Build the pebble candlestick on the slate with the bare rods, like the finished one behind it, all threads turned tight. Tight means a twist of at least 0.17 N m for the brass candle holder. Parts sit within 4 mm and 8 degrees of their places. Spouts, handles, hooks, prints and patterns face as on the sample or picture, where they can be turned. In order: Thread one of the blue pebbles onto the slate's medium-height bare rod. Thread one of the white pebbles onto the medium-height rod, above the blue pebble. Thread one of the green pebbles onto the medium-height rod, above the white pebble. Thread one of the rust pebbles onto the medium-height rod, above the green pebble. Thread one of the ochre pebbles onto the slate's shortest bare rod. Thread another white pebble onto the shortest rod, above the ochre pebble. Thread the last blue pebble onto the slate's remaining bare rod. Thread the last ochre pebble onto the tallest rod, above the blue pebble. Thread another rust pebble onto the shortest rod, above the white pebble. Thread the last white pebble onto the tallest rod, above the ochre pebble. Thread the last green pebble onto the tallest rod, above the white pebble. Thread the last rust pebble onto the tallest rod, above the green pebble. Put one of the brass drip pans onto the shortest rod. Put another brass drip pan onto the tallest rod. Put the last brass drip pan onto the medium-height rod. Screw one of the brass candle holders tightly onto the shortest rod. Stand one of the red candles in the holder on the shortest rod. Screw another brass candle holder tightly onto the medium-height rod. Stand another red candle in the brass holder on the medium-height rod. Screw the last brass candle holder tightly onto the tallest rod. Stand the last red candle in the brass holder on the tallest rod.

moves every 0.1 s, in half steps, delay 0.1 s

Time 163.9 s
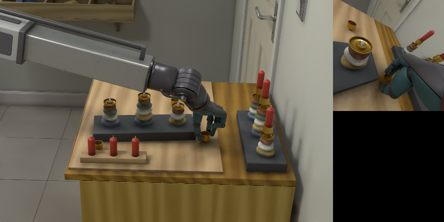C529 R536708597500600500568500573031t515525622i523571623m507570623r492531578l482533570e495654577

Rt500504500i500496500m500494500
Rt499500500i500495500m500499499
Ri500495500
Ri500495499
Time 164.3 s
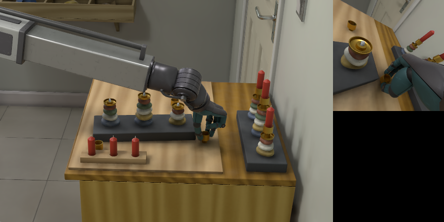C529 R536708597500600500568500573023t515527623i523566623m507565624r492531578l482533570e495654577

Rt501508498i500499500m500495499
Rt502517495i499496499m499491498r500499497l501499498
Rt503518494i499494498m499491497r500499496l502499496
Rt502516495i499493498r500499496
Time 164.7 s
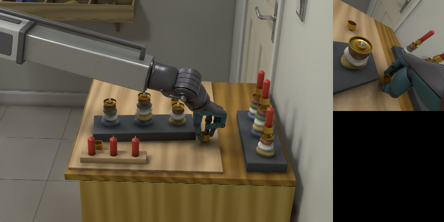C529 R536708597500600500568500573021t515528622i523565623m506564623r492531577l482532569e495654577

Ri499492498m500491496r500499496l502500496
Rr500499496l501499496
Rt501516495m500491497r500499496l501499496
Rr500499496l501499496
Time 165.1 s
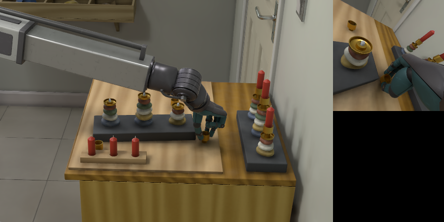C529 R536708597500600500568500573020t515529622i524564623m506563623r492529573l483531564e495654577

Rt502517494i499491498m500490496r500499496l501500496
R500490500t502518494r500499496
R500476500500498500500r500499496l500500498
R500456500500496500500m499489496r500500496l500500498
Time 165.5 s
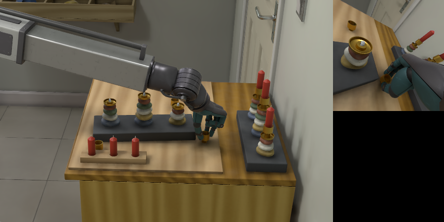C529 R536708597500600500568500573020t515529622i524564623m507563623r492528569l484530559e495653577

R495442503500494500500t502519494i498491498
R480430514500490500500t502521492i498490497m499488495
R461426527500486500500t503522492r500501498
R446430538502486501500
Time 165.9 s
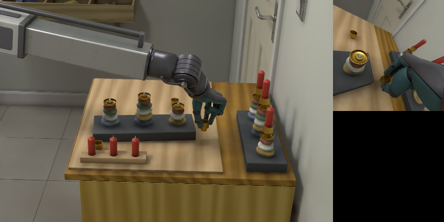C529 R535698597500600500566500575020t515529622i524564623m506563623r492528565l483531556e494643578

R439440542502486501500r500501498
R439450542500488503500
R446462538499490502500
R461484527500494500500
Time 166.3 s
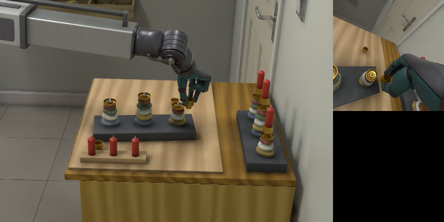C529 R524684605500600500558500582019t515529622i524564622m506563623r492529564l483531556e484632584

R476502516502496501500
R489508506
hold
hold
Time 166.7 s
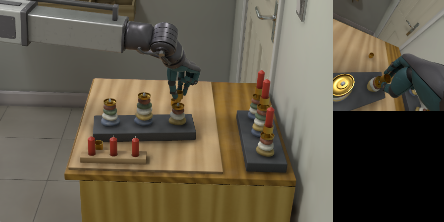C529 R516681610500600500554500584019t515529622i524564622m506563623r492529564l483531556e479631587

hold
R500502500498500496500
R500506500497500492500
R500508500498500493500
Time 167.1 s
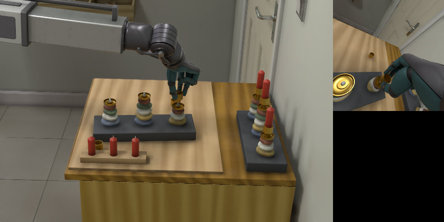C529 R516682610500600500554500584019t515529622i524564622m506563623r492529564l483531556e479631587

R500508500
R501508498
R501508498500508500500
R501504498500542500500
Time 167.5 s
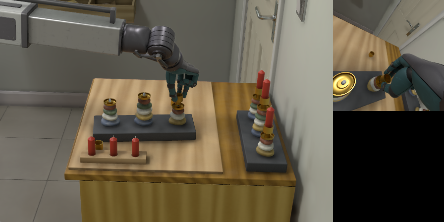C529 R516684610503600499555499584019t516529622i524564622m506563623r492529564l483531556e477633588

R500502500500582500500
R500502500498602499500
R502502501497606500500
R502502501497606500500t502521493m500487495
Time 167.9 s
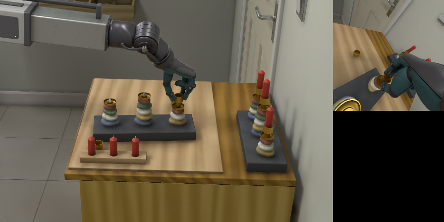C529 R516684610502600497591500541019t516529622i524564622m506563623r492529564l483531556e467633595

R502502501498606499500
R502502501498606499500
R502500501498600499500
R503500500496566499500
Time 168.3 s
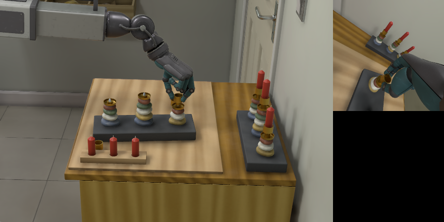C529 R516684611499600497597500476019t514529622i524563622m507563623r492529564l483531556e463633612

R503500500497526500500
hold
Rt505522492i498491498m498487494
R500502500500502500500t504517495i499493499m499490496
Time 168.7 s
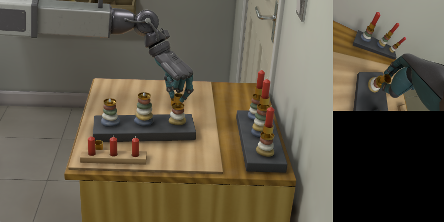C529 R516684611499600497586499449019t514529622i524563622m507563623r492529564l483531556e466633619

R500502500500506500500t501506499i500498500m500497499r500500499
R502502501499510502500t499500500i500500499m501501500r500500501
R503502500499502502500t499499500r499500500
R503502500500486500500t500499500i500501500m501500500r500500499
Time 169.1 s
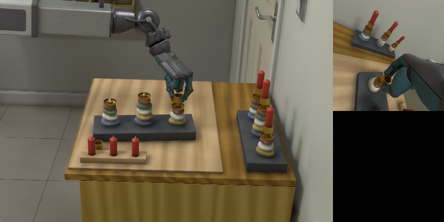C529 R516684611499600496584499445022t513528622i524564623m507565624r493529565l483531556e467633620

R500502500506452500500t501499500i500501500m500501500r500500499
R498502499510422501500t501497499i500503500m500503499
R498500499508406499500t501494499i500507500m500508499r500500503l500500502
R500498497504402498500i500509501m500510499r500499505l499500508
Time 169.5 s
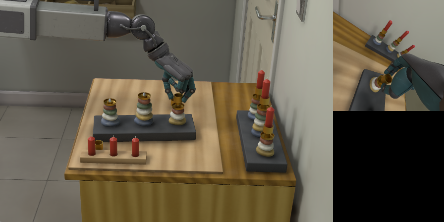C529 R516685611499600499598501482027t514525622i524567622m507568623r493529565l483531556e464633613

R501498496501400498500t501497500m499505500r499501509l499500507
R501500496503400500500i500502500l500501509
R503500497503400500500
R501498498503400500500t500501500m500499500r500501503l500501503
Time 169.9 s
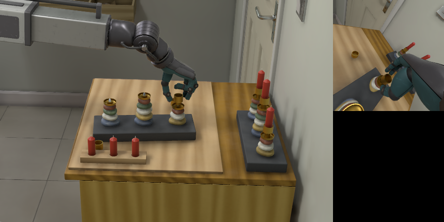C529 R516685611500600499587501550038t515521622i524574623m506574623r492530574l482531566e467633596

R501498498503400500500r500501503l500501502
R501500498502400501500l500501502
R503500497502400501500l500501503
R503498497503406503500
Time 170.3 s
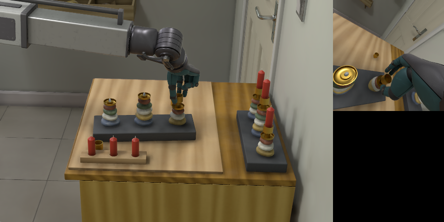C529 R516685611501600499541501591037t515522622i524573623m506574623r492531577l482532568e482633586

R501498498503440503500r500501500
hold
hold
hold
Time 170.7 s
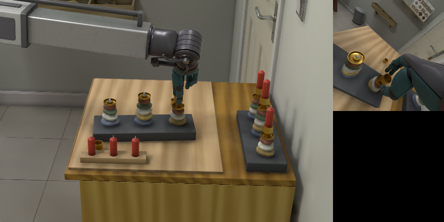C529 R516684610500600500498500600037t515522622i524573623m506574623r492532578l482532570e495633584

R501500508
R498500517
R483500520
R470500522
R473500537
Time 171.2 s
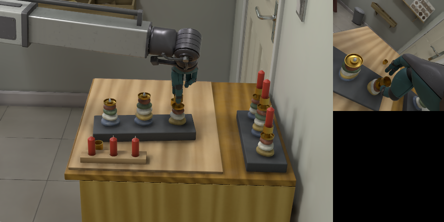C529 R515684613500600500499500600040t514519622i524573623m506574623r492532578l482532570e494633587

R491500550500498500500t501505500
R516500549t500506499
R536500532
R546502505
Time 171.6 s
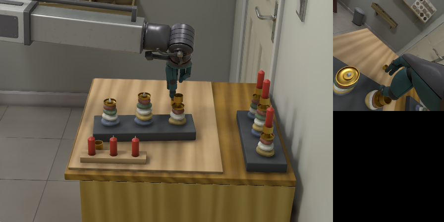C529 R511684621500600500498500600038t516520622i524573623m506574623r492532578l482532570e491633594

R543502482t499500500
R528500458t499498500
R509500447t499497501
R484500451t500496501
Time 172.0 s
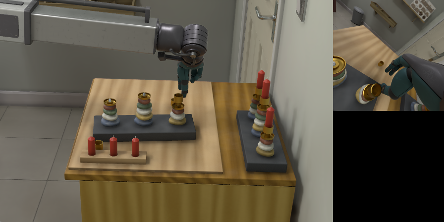C529 R520685620500600500498500600034t515525621i524573623m506574623r492532578l482532570e500633592

R464500466t501496501
R456500493
R456500517t503499500
R473500540t502501500
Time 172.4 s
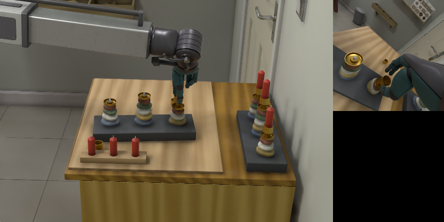C529 R516685612500600500498500600039t513520622i524573623m506574623r492532578l482532570e494634586

R492500552t502503500
R517500547t501504500
R536500532
R547500507t497503499
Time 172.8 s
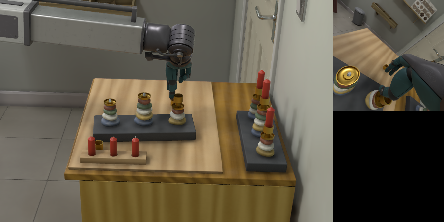C529 R512685622500600500498500600039t518520623i524573623m506574623r492532578l482532570e491633594

R546502481
R528502458t497500500
R508502446t497497500
R483500450t499496501
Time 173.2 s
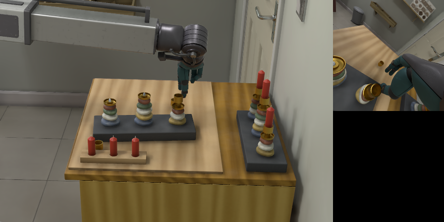C529 R520685621500600500498500600033t516525621i524573623m506574623r492532578l482532570e500634592

R465500467t500496501
R456500493t502497501
R457500518t503499500
R473500540t504501500
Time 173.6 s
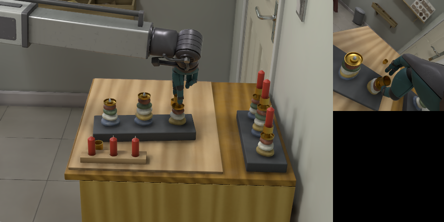C529 R515685613500600500498500600039t512519622i524573623m506574623r492532578l482532570e494634587

R492500552
R517500547t501505499
R538500533t499505499
R547500507t498504499
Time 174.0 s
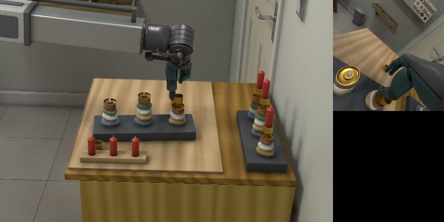C529 R511685621500600500498500600040t517518623i524573623m506574623r492532578l482532570e491634594

R544502480500500500500t497502500
R527502457t498499500
R508500448
R484500454t500495501
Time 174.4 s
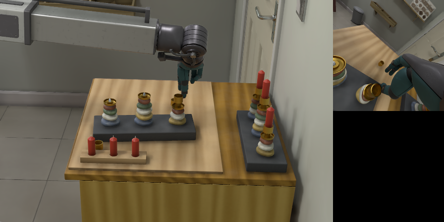C529 R520685620500600500498500600033t515526621i524573623m506574623r492532578l482532570e499634593

R468500467t501495501
R473502476
R487502481t504499500
R499502489t502501500
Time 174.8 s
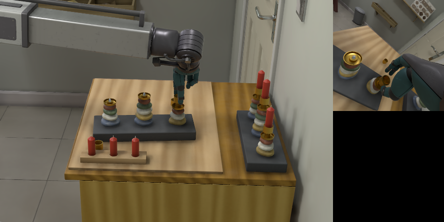C529 R517685612500600500498500600038t512520622i524573623m506574623r492532578l482532570e495634586

R501502496
hold
Rt500501500
hold
R501496508
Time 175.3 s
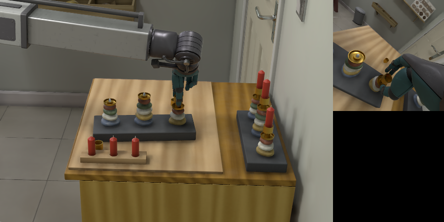C529 R516686610500600500498500600037t515521622i524573623m506574623r492532578l482532570e495634585

R497494516
R483496520
R470498522
R476500537
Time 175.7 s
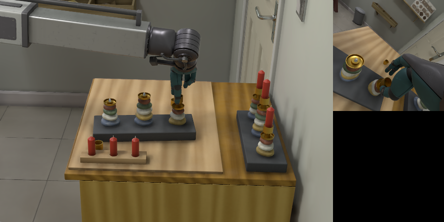C529 R514685613500600500498500600040t514518622i524573623m506574623r492532578l482532570e494634587

R492500549t500505499
R516500549
R536500534t498506499
R547502507t497503499
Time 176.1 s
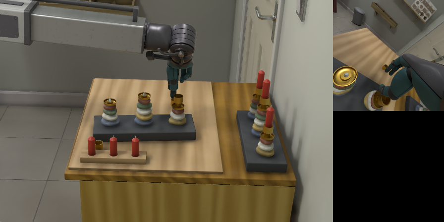C529 R512685621500600500498500600038t517521622i524573623m506574623r492532578l482532570e491634594

R544502480t498501500
R526500459t500499500
R508500448t500497501
R483500453
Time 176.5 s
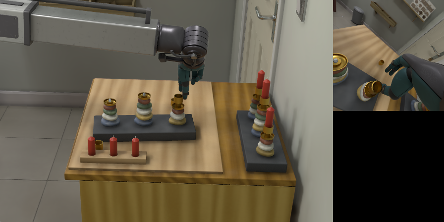C529 R521685618500600500498500600034t514524621i524573623m506574623r492532578l482532570e500634592

R465500464t501496501
R456500493t503497501
R457500518
R473500540t503501500
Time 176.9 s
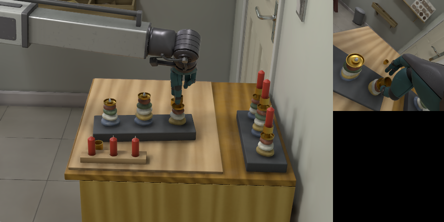C529 R514685613500600500498500600040t514518623i524573623m506574623r492532578l482532570e494634587

R493500550
R517500547t500504499
R536500532
R546500505t497503499
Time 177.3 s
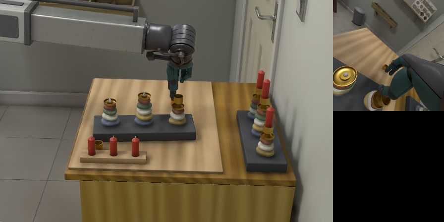C529 R513685622500600500498500600037t519521622i524573623m506574623r492532578l482532570e492634594

R544500480t496501499
R528500458t497499500
R508502448
R483502456t499497501
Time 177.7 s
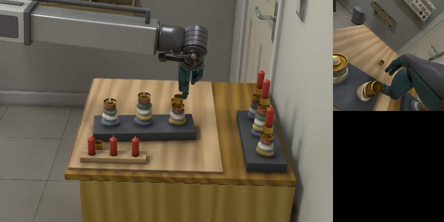C529 R521685618500600500498500600034t514525621i524573623m506574623r492532578l482532570e500634592

R468500467t500496501
R473500476t502497501
R487502481t504499500
R499502489t503500500
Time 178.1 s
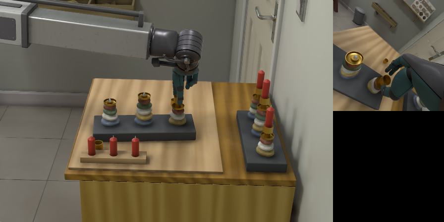C529 R516685612500600500498500600038t513521622i524573623m506574623r492532578l482532570e495634586

Rt501501500
hold
hold
R501498508
R497498516
